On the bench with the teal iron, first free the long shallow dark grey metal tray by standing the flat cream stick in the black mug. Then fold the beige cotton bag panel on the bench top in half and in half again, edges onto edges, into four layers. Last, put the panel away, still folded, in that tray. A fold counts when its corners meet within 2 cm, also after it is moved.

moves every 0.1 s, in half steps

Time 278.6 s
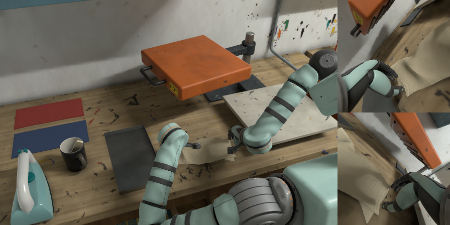C538 R556699462495597525485474596040t513513605i518565605m503565605e612613452 L498698451498600507524508403024t513478605i518442605m503442606e487695364

R503500498500502500500 L498502497496476500500
L499500498496484500500
L500498500497492499500
L502498499
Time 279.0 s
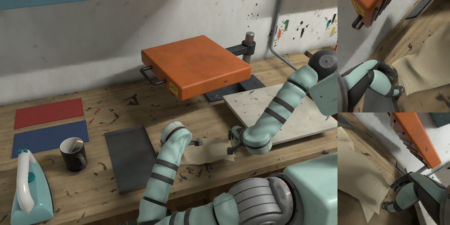C538 R556699462495597525486474596040t513513605i518565605m503565605e612613452 L498699451498600505535505406024t513478605i518442605m503442606e486693366

R503496498
hold
hold
R502498499 L502498499500494500500
R502500499 L502500499500490500500e507506507
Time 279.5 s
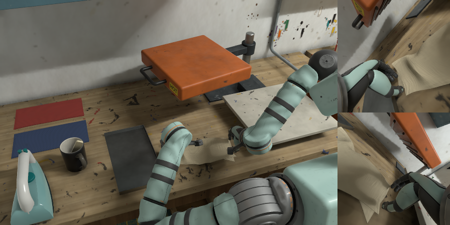C538 R557699462495597525486474596040t513513605i518565605m503565605e612613452 L497699451498600505536505407024t513478605i518442605m503442606e486693366

R503500498 L503500498500488500500e507508507
R502500496 L502500496501488502500
L502500496501488502500
R501500497 L502500496500486500500
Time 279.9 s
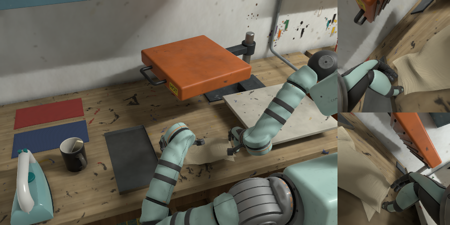C538 R557699461495597525486474596040t513513605i518565605m503565605e611613452 L497700450497600505545506411024t513478605i518442605m503442606e487694367

L502500499500486500500
R503500498 L502500499500488500500
R503500498 L501500497500488500500
L502500496500488500500
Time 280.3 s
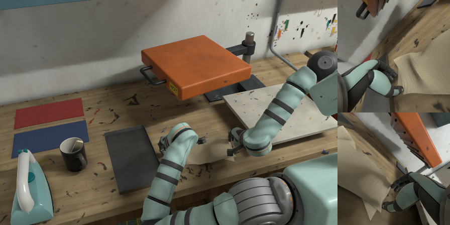C538 R556700461495597525486474596040t513513605i518565605m503565605e611614452 L497701450497600505552505415024t513478605i518442605m503442606e487695368

R501500497 L502502496498488501500
R501504497 L502504499498490501500
R503508498 L502508499500494500500
R503508498 L503510498
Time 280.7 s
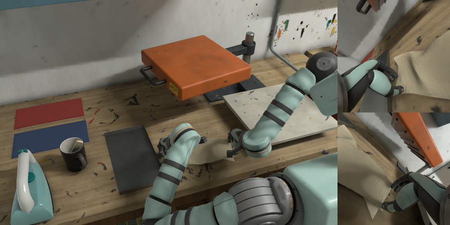C538 R556702461495597525486474596040t513513605i518565605m503565605e610615452 L497703450497600504560505420024t513478605i518442605m503442606e488695369

R502504499 L503506498
R502500499
Lt500501500
Lt500502500
Rt500499500
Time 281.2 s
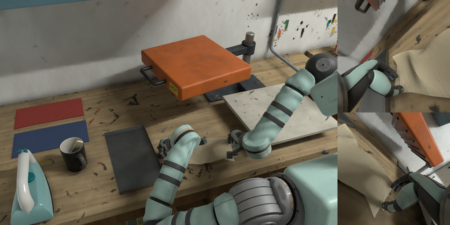C538 R556702461495597525486474596039t513514605i518565605m503565605e610615452 L497704450497600504560505420023t513478604i518442605m503442606e488696368

hold
Lt499502501
Rt500498500 L502498499496500498500t499503501
L502498499495500496500
L502500499496500498500
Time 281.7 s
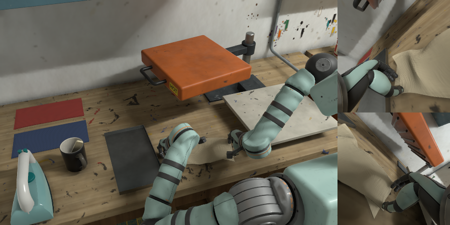C538 R556702461495597525486475596040t512513605i518565605m503565605e610615452 L497704450499600501560502420024t513479605i518442605m503442606e488695369

hold
hold
hold
R503498493 L500498500500502500500t500498500i500502500m500503500
R504498488 L499500503t500496500i500505500m500505500
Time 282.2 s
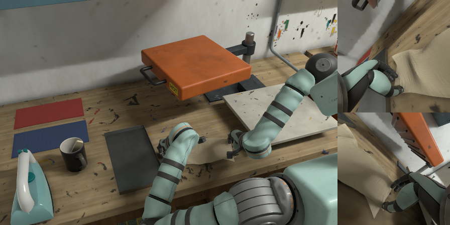C538 R556702460495597525486475596040t513513605i518565605m503565605e610615451 L497704450499600500559501420024t513479605i518443605m503443606e488695369

R503498486e497510502 L499500503500504500500t500497500i500503500m500503500
R504498483e498512504 L498500504500506500500t500493498i500503499m500502499
R503500482t501498499e494506499 L498500504501508502500t501487496i500506498m500504498
R503500482e492504495 L498498504501510502500t501482495i500510497m500505498
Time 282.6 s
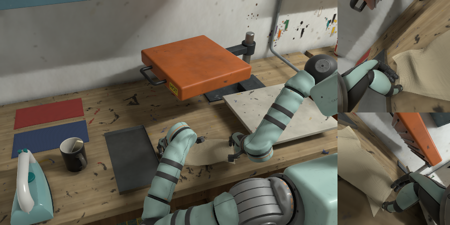C538 R557702457495597525486474596039t513514604i518565605m503565605e609616451 L496704451500600500557500418016t513475604i518447605m503446605e487695369

R503498482e494506499 L498498501500510500500
R503498482t500497500e496508500 L499496498500510500500m500503499
R500498484e495510503 L502494499503512501500t500498500i500502500m500502500
R497498488e498518504 L502496499501514502500t499512504i500494503m500497502
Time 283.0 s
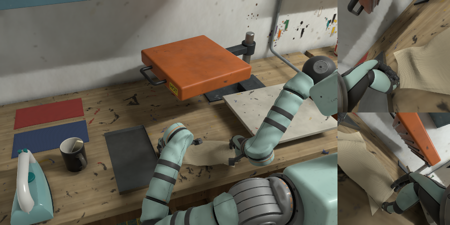C538 R557703453495597525486474596041t513513604i518565605m503565605e608617451 L496704451499600501549501413000t513462601i518453603m503451603e487695368

R496498493t499498501e498514504 L500496500500512500500i500494502m500496502
R495498496e498514504 L500496500500508500500
R499498498t500499501 L502498499500504500500i500496501
hold
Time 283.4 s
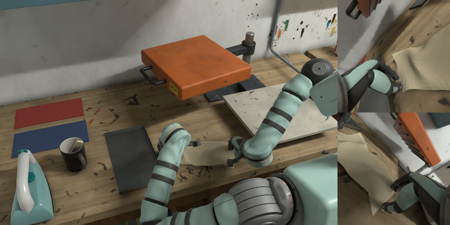C538 R555702452496597525486474596040t512513604i518565605m503565605e608620452 L495704451499600501543501410011t512472604i518449605m503448605e487695367

Lt500502500i500497501
R502498499 Lt501502500
L502498499
R502494499 L502492499t501505500i500494500m500497500
R502480499t501499501 L502480499t500510500i499487500m500491500
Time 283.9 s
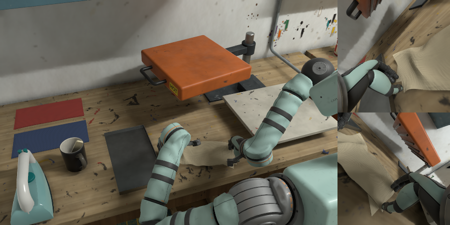C538 R555702452495597525486474596041t512512605i518565605m503565605e608619452 L495703451499600501543501410018t513476605i518444606m503446605e487695367

R499470498500498500500t501500500 L504468500503502501500t500512500i500486499m500487500
R491472496500492500500t500501500 L511470498506510501500i500492500
R483480496501486502500 L515478498508518502500
R479490496503484501500 L518486498513522502500
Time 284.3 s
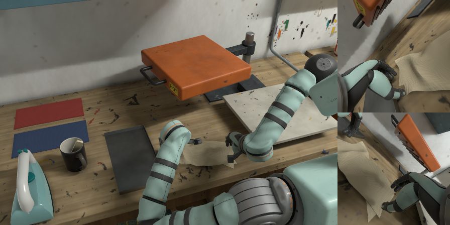C538 R552697452493597525479474594041t513512605i518565605m503565605e610616451 L497698452499600506534506406040t513486605i518434606m503434605e485693367

R476496496503482501500 L520492497514522501500
R475496494501480502500 L520494497512524500500
R475496494501480502500 L521492499513524502500e518524487
R475498494500480500500 L521494499514524501500
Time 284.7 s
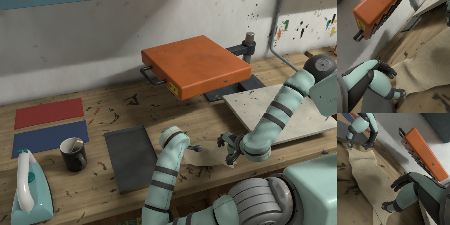C538 R547697451490596525467473590041t513512605i518565605m503565605e609616451 L501697452500599515518515403040t513487605i518434606m503434605e488697363

R475498494500480500500 L518494498514524501500
R475496494501480502500 L518494498513524502500
R475496494503480501500 L520494497513524502500
R476498496501482502500 L521492499514524501500
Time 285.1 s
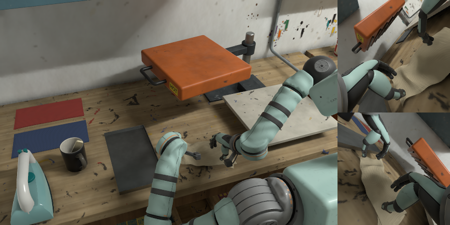C538 R540697450486596524452472583041t513512605i518565605m503565605e609618452 L505697452503596526497526404040t513487605i518434606m503434605e491701359

R476498496501482502500 L521494499513524502500
R475496494501480502500 L518494498513524502500
R475496494501482502500 L518494498512522500500e516516495
R482496497501486502500 L516496500510518501500
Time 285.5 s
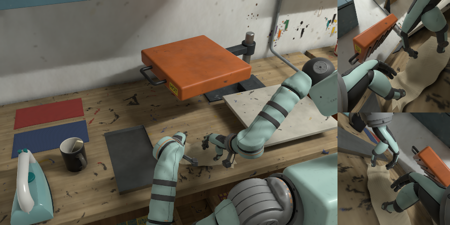C538 R534697449482596523441471575041t513512605i518565605m503566605e609619452 L509696452508594534481535408040t513487605i518434606m503434605e494704357

R489498497501488502500 L512496500507512500500
R496498498 L506496499504506500500
hold
hold
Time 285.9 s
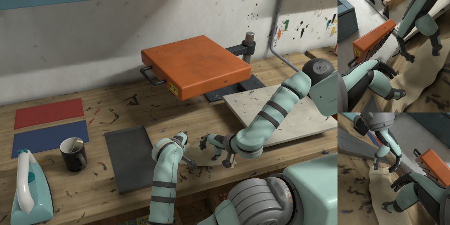C538 R532697449481596522438471573041t513512605i518565605m503565605e609620453 L510696452509593537477538410040t513487605i518434606m503434605e496705356

R501506497 L504508500
R500516496e495520503 L506518501
R501518497e496522505 L504520500
R502514499 L504518500
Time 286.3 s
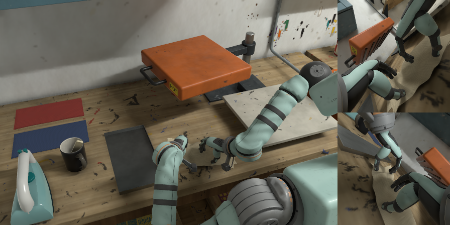C538 R532701448481596522438471573041t513512605i518565605m503565605e608623453 L510700453509593536477538410040t513487605i518434606m503434605e498707355

R502512499 L504512500
R502508499 L502508499
R501504497 L497504502
R500502496t500501500 L494500506
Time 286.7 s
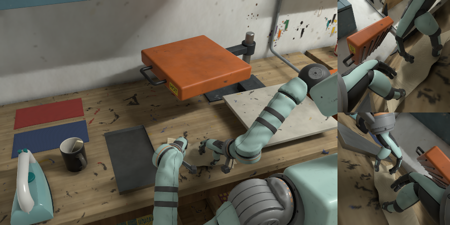C538 R532702448481596522438471573040t512513605i518565605m503565605e607625453 L510702453509593537477538410039t514486604i518434606m503434605e499708355

R495500496 L491500508t499501500
R493500497 L489500509
R496500498t502499500 L489500509t498502500
R498500497 L491500508
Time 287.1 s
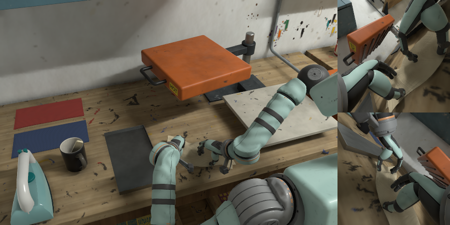C538 R531702448481596522438471573039t511514605i518565605m503566605e607625452 L508702455509593536477538410039t514485604i518434606m503434605e498707356

Rt503498500 Lt498503500
L498500501t498504500
Rt503497500
Lt497504501
R500496500t502496500
R502486499 Lt497505501
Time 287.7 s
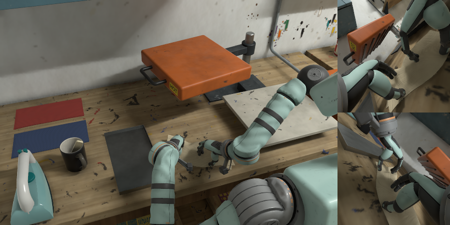C538 R530702447481596522438471573039t514514604i518565605m503565605e606625452 L507702455509593536477538410039t513485605i518434606m503434605e498707357

R508476498500502500500 Lt497505500
R530478496500510500500t499500500 Lt497506500
R551488495500516500500t498501500
R561496493500520500500t498502500 Lt497506500
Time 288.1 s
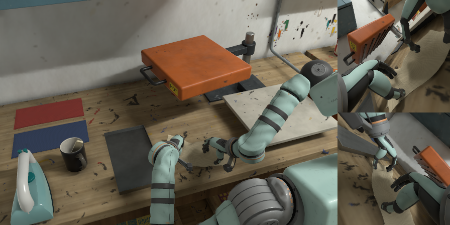C538 R535699447482596523442471576042t514511604i518565605m503566605e608621452 L507702455509593536477538410039t513486605i518434606m503434605e498707357

R563498492500522500500 Lt497506500
R554498493502518499500
R542500496501514497500 Lt497507500
R522500498
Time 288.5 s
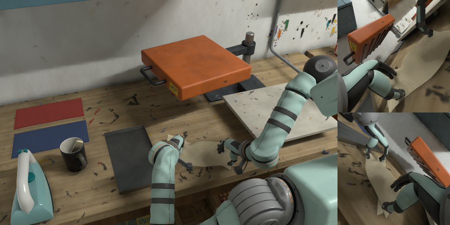C538 R548699445486596526454471584040t512513604i518565605m503566605e609617451 L507702455509593536477538410039t512486605i518434606m503434605e498707357

R506498499500502500500 Lt498507500
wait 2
Lt499507500
R502498499
R501506497
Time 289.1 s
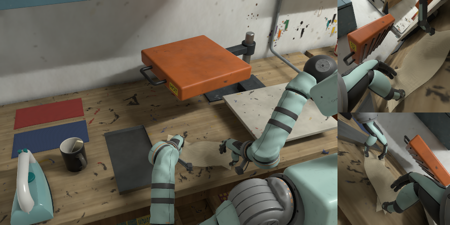C538 R548699445486596526455471584040t512513604i518565605m503566605e609617451 L507702455509593536477538410040t512487604i518434606m503434605e498707357

R500512496 Lt499507500
R501512497
R502510499
R506504501
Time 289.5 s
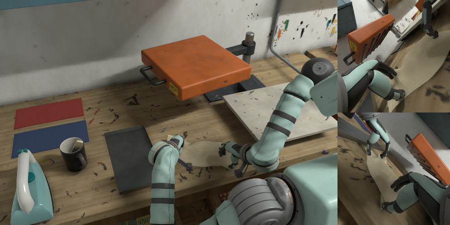C538 R548702445486596526455471584040t512513604i518565605m503566605e607619451 L507702455509593536477538410040t512487604i518434606m503434605e498707357

R509500504e510504513 Lt500507500
R511500507
R511498507
R510498505t500499501
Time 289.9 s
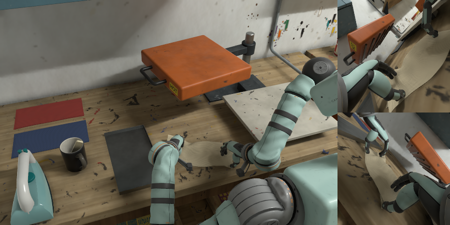C538 R550702446486596526455471584039t513514604i518565605m503566605e609619452 L507702455509593536477538410041t512487604i518434606m503434605e498707357

R510500505t500498501
R511498507
R510500508
Lt500507501
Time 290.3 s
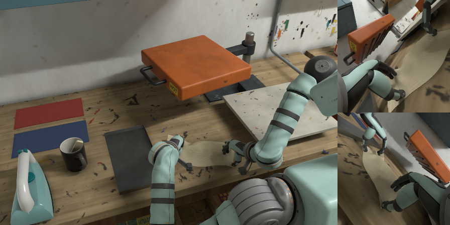C538 R552702448486596525455471584039t514514605i518565605m503566605e611618453 L507702455509593536477538410041t512487604i518434606m503434605e498707357

Rt498497500
hold
Rt497497500
Lt501507500
L498502501
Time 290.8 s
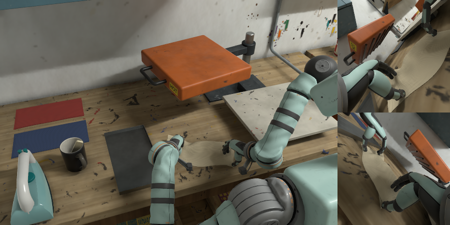C538 R552702448486596525455471584039t514514605i518565605m503566605e611618454 L507702455509593536477538410040t512487605i518434606m503434605e498707357

Rt497497500 L498502504
Rt497496499 L496502505
Rt497496499 L496502505
L496502505t498505500
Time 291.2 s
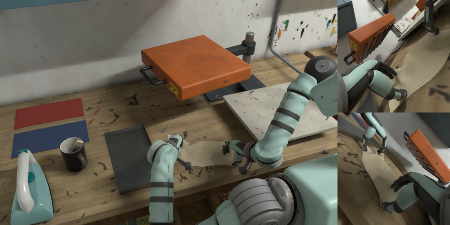C538 R552702448486596525455471584040t512513604i518565605m503566605e611618454 L506701456509593536477537410042t516489605i518434606m503434605e497706358

L498502504t497504500
Lt496504500
Lt495503500
Rt498497501
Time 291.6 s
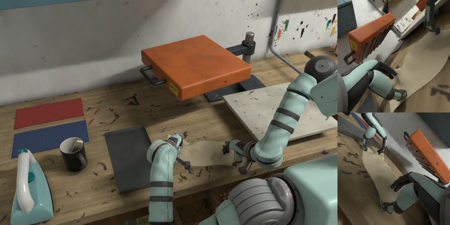C538 R552702448486596526455471584040t512513604i518565605m503566605e611618454 L506701457509593536477537410043t515489605i518434606m503434605e497706358

Lt495502500
Lt495502500
Lt496502500
Rt499497500 Lt496502500
L501502502t497502500
